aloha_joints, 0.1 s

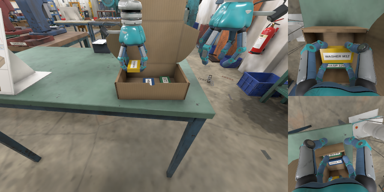R joints 75 52 -70 97 86 -88 -60, 479 -210 150, 0 -1 -100, -49 87 -1, 59, tips 0 -37 124, 36 0 123, 0 36 123, -36 0 123. L joints 82 16 -75 55 83 -84 -80, 541 37 101, 1 1 -100, 71 70 1, 62, tips 0 37 123, 36 0 123, 0 -39 122, -38 0 123. Torso joints 485. Base. Head 0 40. Camera 162 0 268, 77 0 -64, 0 -100 0
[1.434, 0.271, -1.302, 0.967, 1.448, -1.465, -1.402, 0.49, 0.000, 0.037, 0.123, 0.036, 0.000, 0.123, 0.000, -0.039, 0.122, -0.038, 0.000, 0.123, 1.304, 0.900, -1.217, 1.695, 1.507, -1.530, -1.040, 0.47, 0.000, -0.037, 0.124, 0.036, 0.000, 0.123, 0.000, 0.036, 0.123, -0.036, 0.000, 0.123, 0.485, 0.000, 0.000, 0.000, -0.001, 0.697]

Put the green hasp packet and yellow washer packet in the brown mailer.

[1.392, 0.211, -1.336, 0.877, 1.406, -1.430, -1.442, 0.38, 0.000, 0.025, 0.120, 0.021, -0.001, 0.119, -0.006, -0.018, 0.117, -0.017, -0.001, 0.117, 1.304, 0.900, -1.216, 1.696, 1.507, -1.530, -1.039, 0.47, 0.000, -0.037, 0.124, 0.036, 0.000, 0.123, 0.000, 0.036, 0.123, -0.036, 0.000, 0.123, 0.485, 0.000, 0.000, 0.001, -0.001, 0.697]
